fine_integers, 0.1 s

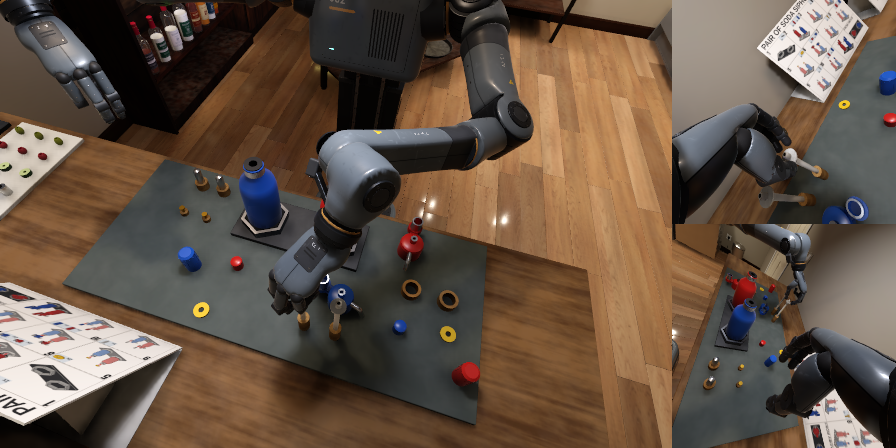R 532 -381 307, 0 0 -100, 51 86 0, 54, tips 17 11 124, 27 82 125, 6 82 125, -13 41 66. L 719 50 197, 0 0 -100, -87 49 0, 24, tips 17 -27 123, 25 -67 125, 6 -67 125, -13 -40 67. Base. Camera 910 147 704, -54 -13 -83, -28 96 4
53210,-38131,30734,8248,30310,-26,5427,1668,1115,12366,2677,8210,12461,560,8176,12461,-1315,4067,6626,71867,5027,19656,-15838,27060,30,2360,1678,-2682,12348,2534,-6702,12458,560,-6680,12455,-1310,-4022,6685,0,0,0

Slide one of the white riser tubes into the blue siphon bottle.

53190,-38132,30744,8248,30307,-27,5453,1680,1090,12364,2679,8275,12462,560,8180,12457,-1334,4064,6636,71855,5014,19639,-15835,27061,26,2002,1678,-2982,12348,2534,-6402,12458,560,-6380,12455,-1331,-4007,6607,4,1,3
